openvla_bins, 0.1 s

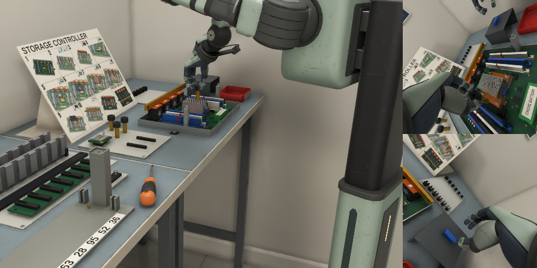R 9 -286 1720, -3 93 37, -94 -15 32, 28, tips 13 19 104, 20 60 106, 5 59 105, -8 34 55. L -14 -151 1429, -2 93 36, 73 26 -64, 11, tips 13 -25 104, 18 -53 106, 3 -46 105, -11 -42 102. Base. Camera 481, 2 -93 -36

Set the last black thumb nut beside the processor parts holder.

128 128 128 128 128 128 91 128 128 128 128 128 128 128 128 128 128 128 128 114 127 119 130 132 129 0 128 128 128 128 128 128 128 128 128 128 128 128 128 128 128
